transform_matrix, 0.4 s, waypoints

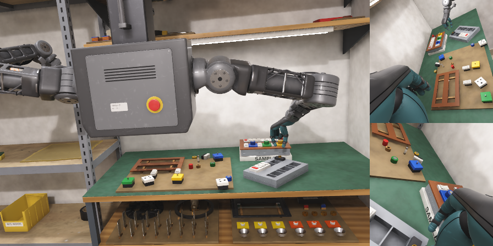R 480 -500 112, -1 0 -100, 68 73 -1, 15, tips 15 25 125, 15 67 126, 6 43 74, -10 40 66. L 321 383 420, 1 1 -100, -51 86 0, 96, tips 15 12 123, 21 -106 124, 4 -106 125, -13 -107 122. Base. Camera -924 -256 538, 97 13 -21, 12 -99 -8
right matrix: -0.730 0.683 -0.012 0.480 0.683 0.730 -0.003 -0.500 0.007 -0.011 -1.000 0.112; gripper: 0.015; thumb: 0.015 0.025 0.125; index: 0.015 0.067 0.126; middle: 0.006 0.043 0.074; ring: -0.010 0.040 0.066
left matrix: -0.862 -0.507 0.011 0.321 -0.507 0.862 0.010 0.383 -0.015 0.003 -1.000 0.420; gripper: 0.096; thumb: 0.015 0.012 0.123; index: 0.021 -0.106 0.124; middle: 0.004 -0.106 0.125; ring: -0.013 -0.107 0.122
base: 0.000 0.000 0.000

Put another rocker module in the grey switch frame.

right matrix: -0.731 0.683 -0.014 0.481 0.683 0.731 -0.003 -0.501 0.009 -0.012 -1.000 0.265; gripper: 0.013; thumb: 0.015 0.027 0.125; index: 0.015 0.067 0.125; ring: -0.010 0.040 0.065
left matrix: -0.862 -0.507 0.011 0.321 -0.507 0.862 0.010 0.382 -0.015 0.003 -1.000 0.419
